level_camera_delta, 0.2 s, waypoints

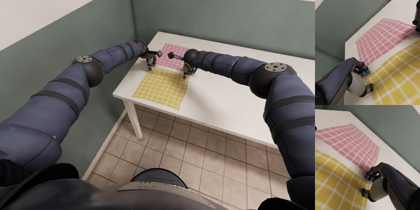R 176 541 592, 0 100 0, 37 0 93, 30, tips 15 24 124, 21 69 125, 4 70 125, -12 70 121, -28 72 109. L -37 541 667, 1 100 0, -37 0 -93, 30, tips 15 -25 124, 21 -70 125, 4 -69 125, -13 -70 122, -27 -72 109. Base. Head 8 56. Camera 556, 0 83 56, 100 0 0

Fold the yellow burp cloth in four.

R499501498500500500491t500504500i500495500m500495500r500496500l500494500 L499501498500500500492t500496500i500505500m500504500r500505500l500505500 B500500500
